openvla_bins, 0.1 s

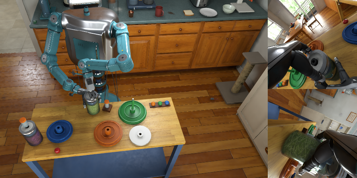R -300 105 1493, 45 86 -24, 87 -35 35, 96, tips 15 -12 123, 21 106 124, 4 106 125. L -294 44 1419, -3 67 74, -43 -68 60, 86, tips 16 5 125, 21 -96 125, 4 -96 126. Base. Camera 1272, 3 -67 -75

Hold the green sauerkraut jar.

128 128 128 128 128 128 255 128 128 128 128 128 128 128 128 128 128 128 128 128 128 128 190 128 128 128 128 128 128 128 128 128 128 128 128
